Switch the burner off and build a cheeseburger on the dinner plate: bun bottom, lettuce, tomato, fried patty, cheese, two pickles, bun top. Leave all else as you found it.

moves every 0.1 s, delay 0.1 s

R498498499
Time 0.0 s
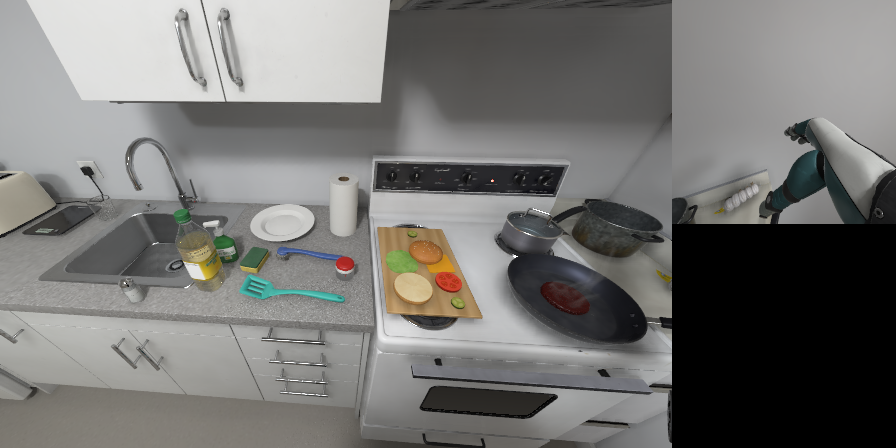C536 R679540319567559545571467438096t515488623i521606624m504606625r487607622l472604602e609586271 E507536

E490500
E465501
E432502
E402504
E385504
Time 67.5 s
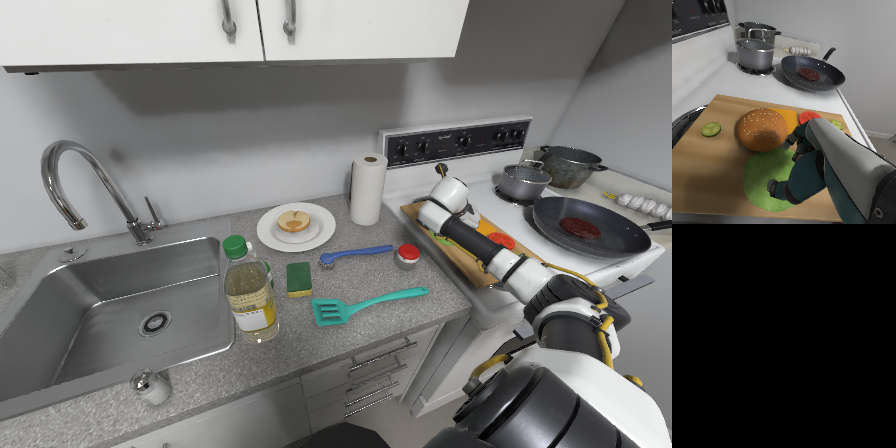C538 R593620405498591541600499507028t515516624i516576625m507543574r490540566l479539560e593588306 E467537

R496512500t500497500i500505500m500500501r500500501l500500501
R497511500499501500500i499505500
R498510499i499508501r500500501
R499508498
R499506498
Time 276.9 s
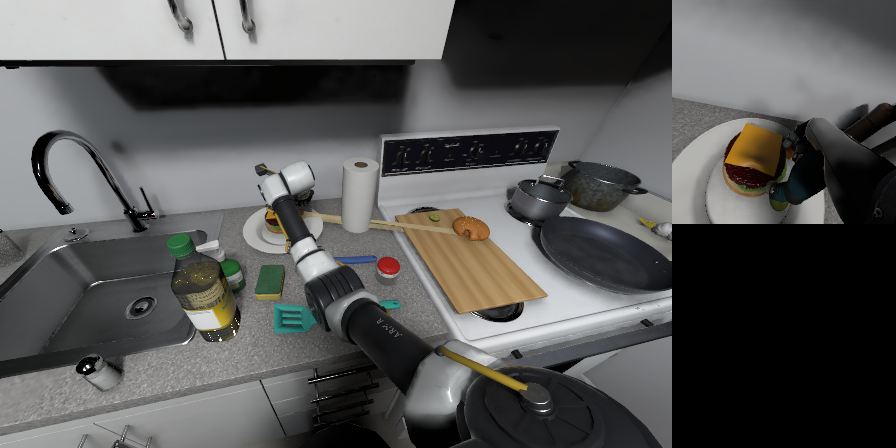C538 R464618417472596507518498598034t515514625i515582625m506543574r490540566l479539560e501598318 E467537

R512499483501519502500t500502500i500495500m500501500r499500500l501500500
R510501485500518502500m500500501l501500500
R507503488500516502500t500504500i500496500m500500501l500500501
R505504492500513501500t501516497i502484497m500500497r500501498l500500498
R503504494500511501500t500505499i500495499m500500499r501500500l500500499
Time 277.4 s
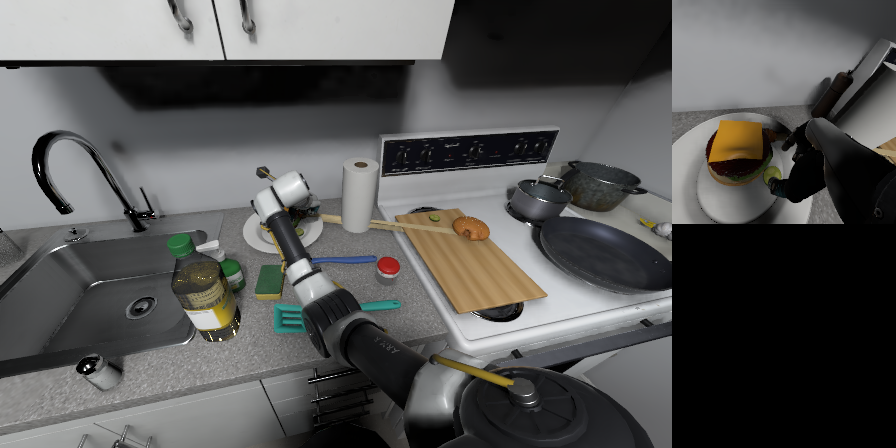C538 R470618410472594517548498588026t515518624i515575625m506544575r490540566l479539560e500606311 E467537

R501503496500510501500t499496501i499505501m500500501l501500500
R500502497501508500500m500500502l500500501
Rt500495501
hold
hold
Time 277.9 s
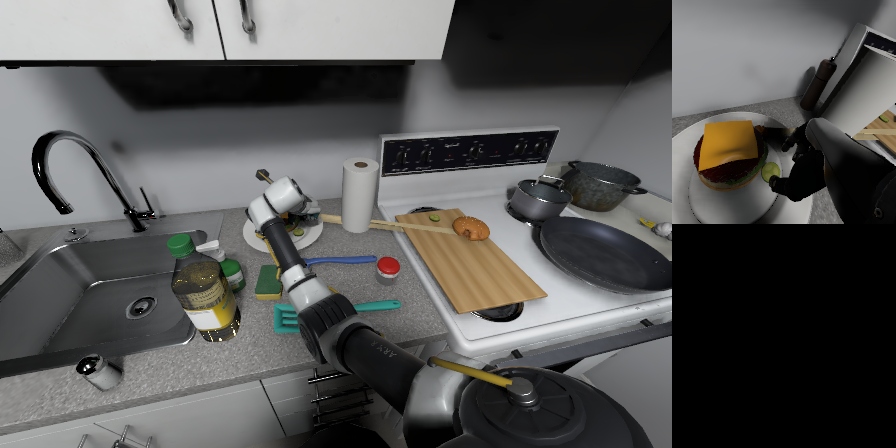C538 R471621409474594522561498580025t515519625i515575625m506544574r491540566l479539559e498606309 E467537

hold
R500506499500498500500
R500513500500496501500
R500518500499495501500
R500516500500495500500
R500514500
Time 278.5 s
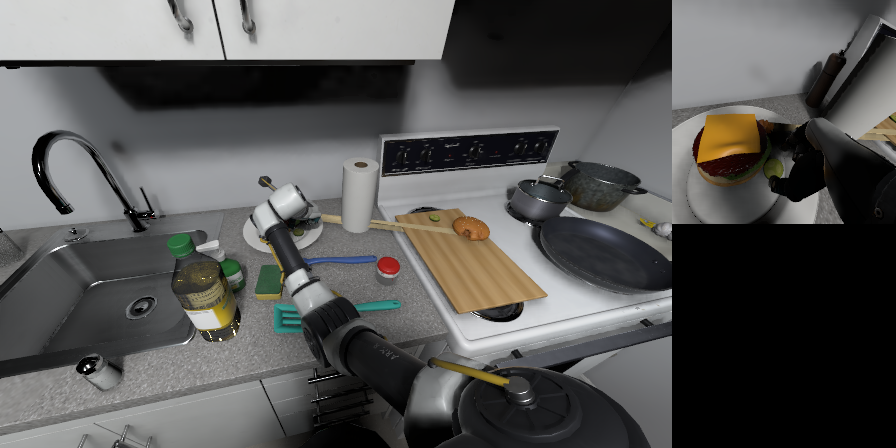C538 R471626409472594520556499583025t515519625i515575625m506544574r491540566l478539559e500608309 E467537

R499512499
R499510499
R499509499
R500506499
R500504499
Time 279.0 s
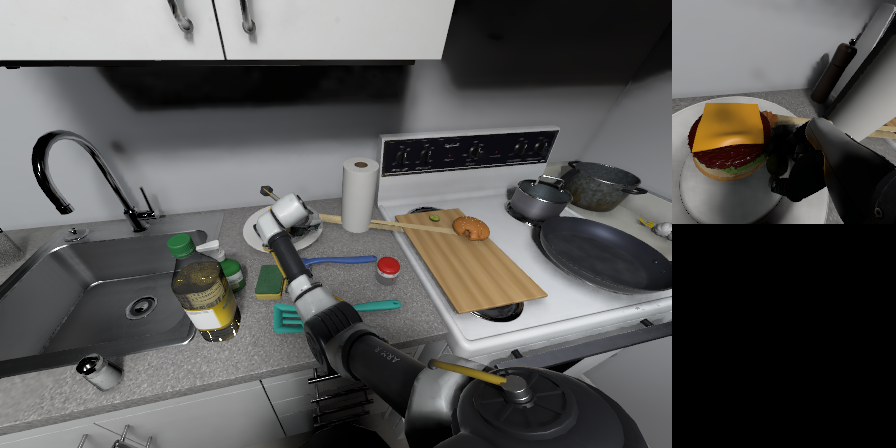C538 R470633409472594520555499584025t515519625i515575625m506544574r491540566l478539559e501610308 E467537

hold
hold
hold
R498499500497500496500t499500500
R497497500493500492500
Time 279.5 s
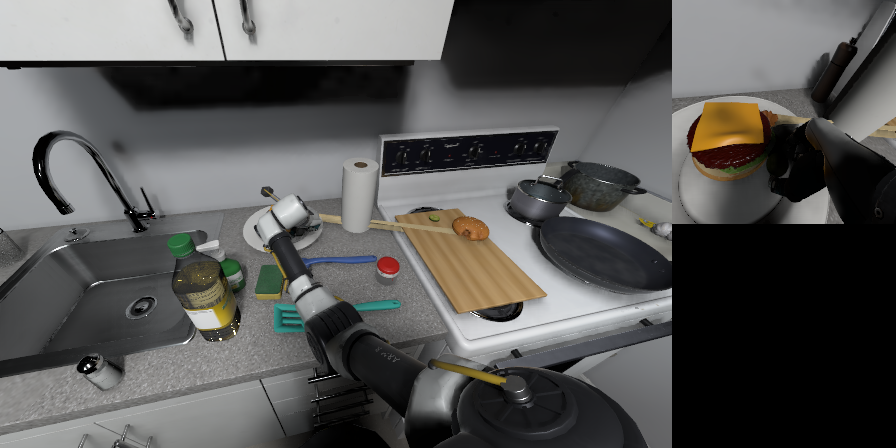C538 R470633410472594520555499584025t516519625i515575625m506544574r491540566l478539559e501610308 E467537

R496497501491500489500
R497498501490500489500
R498498500492500490500
R499499499494500492500
hold
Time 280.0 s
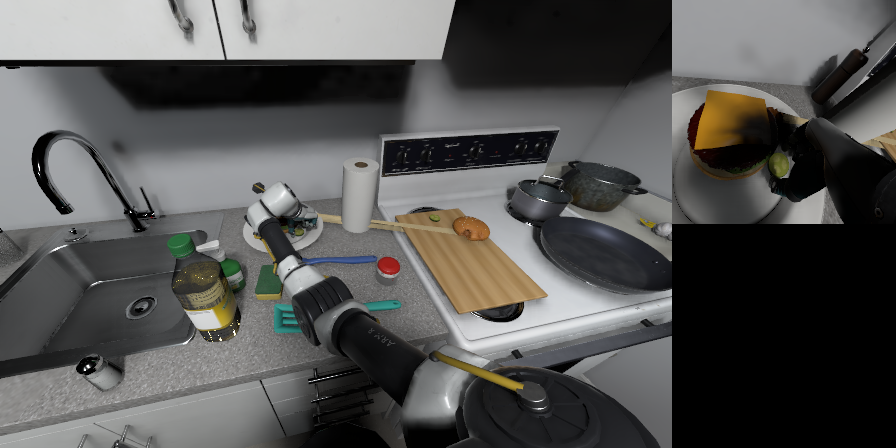C538 R470633410489599505555502584025t515519625i515575625m506544574r491540566l478539559e496599314 E467537

R499500498
hold
hold
R500500498501500500500
R500499497503500500500t500505500i500495500
hold
